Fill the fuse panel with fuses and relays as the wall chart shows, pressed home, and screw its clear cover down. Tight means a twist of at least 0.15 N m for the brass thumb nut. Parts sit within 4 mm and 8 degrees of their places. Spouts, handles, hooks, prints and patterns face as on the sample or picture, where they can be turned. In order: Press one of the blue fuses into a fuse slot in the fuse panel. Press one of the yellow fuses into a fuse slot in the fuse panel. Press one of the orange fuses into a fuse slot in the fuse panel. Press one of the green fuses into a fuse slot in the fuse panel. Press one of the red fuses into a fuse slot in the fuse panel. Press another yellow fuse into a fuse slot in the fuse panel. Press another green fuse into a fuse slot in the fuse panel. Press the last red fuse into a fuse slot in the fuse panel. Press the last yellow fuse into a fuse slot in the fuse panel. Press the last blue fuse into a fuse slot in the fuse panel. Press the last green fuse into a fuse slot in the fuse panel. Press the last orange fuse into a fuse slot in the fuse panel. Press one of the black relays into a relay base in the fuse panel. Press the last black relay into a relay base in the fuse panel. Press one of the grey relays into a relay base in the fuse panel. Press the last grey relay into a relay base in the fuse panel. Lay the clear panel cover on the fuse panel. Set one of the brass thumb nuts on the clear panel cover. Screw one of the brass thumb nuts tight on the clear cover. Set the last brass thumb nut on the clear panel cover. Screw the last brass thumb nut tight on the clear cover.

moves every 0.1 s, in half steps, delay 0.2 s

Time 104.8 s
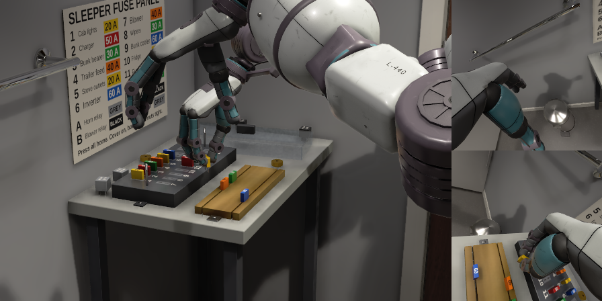C518 R486622616496600499412496454002t522547653i534570654m509569655e617594659 L484578527500600500600500502119t521513652i530370654m506370654e557557427

R471500543497460500500
R471502543497460500500
R473502542497460500500
R474506540499460502500
R474508540499460502500
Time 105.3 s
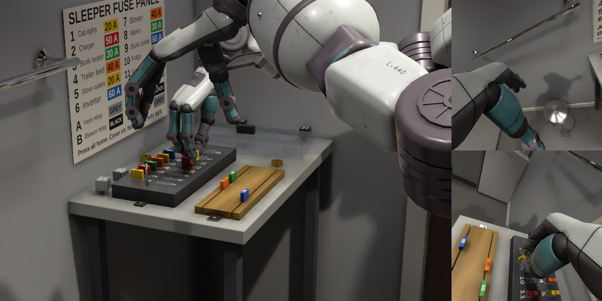C518 R479622627496600496433495426002t522547653i534570654m509569655e606586662 L484578527500600500600500502119t521513652i530370654m506370654e557557427

R476512537500464500500
R484522526500476500500
R492528511500488500500
R499520504
R499506502
